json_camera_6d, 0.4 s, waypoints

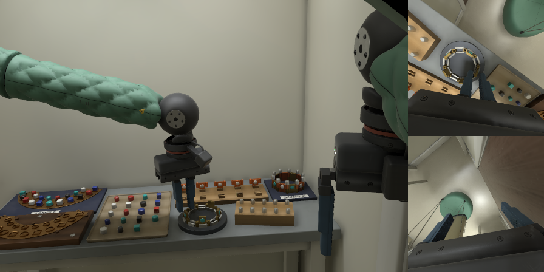R 194 118 384, 5 95 30, 96 3 -26, 110. L -42 153 810, 6 95 30, -92 17 -36, 16. Base. Camera 1256, -6 -95 -30
{"right": {"position": [0.194, 0.118, 0.384], "rotation": [0.257, -0.299, 0.919, 0.965, 0.026, -0.262], "gripper": 0.110}, "left": {"position": [-0.042, 0.153, 0.810], "rotation": [0.394, 0.255, -0.883, -0.918, 0.168, -0.361], "gripper": 0.016}, "base": [0.000, 0.000, 0.000]}

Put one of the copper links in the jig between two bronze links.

{"right": {"position": [0.193, 0.118, 0.384], "rotation": [0.257, -0.300, 0.919, 0.965, 0.025, -0.262], "gripper": 0.110}, "left": {"position": [-0.049, 0.120, 0.880], "rotation": [0.869, 0.103, -0.484, -0.491, 0.290, -0.821], "gripper": 0.016}, "base": [0.000, 0.000, 0.000]}
